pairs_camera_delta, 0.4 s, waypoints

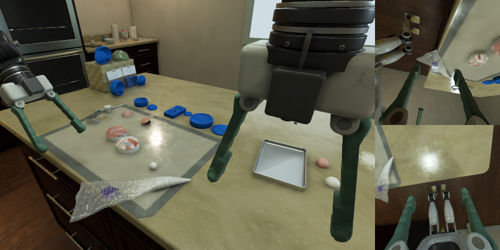R 97 79 238, 0 87 49, 83 27 -49, 124. L -330 31 532, 51 84 17, 45 -43 78, 94. Camera 1340, 0 -87 -49

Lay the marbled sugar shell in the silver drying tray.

R: position x=+0 y=+0 z=-1 rotation rx=+0.0 ry=+0.0 rz=+0.1 | L: position x=+95 y=-27 z=+109 rotation rx=+0.3 ry=-0.1 rz=+0.1
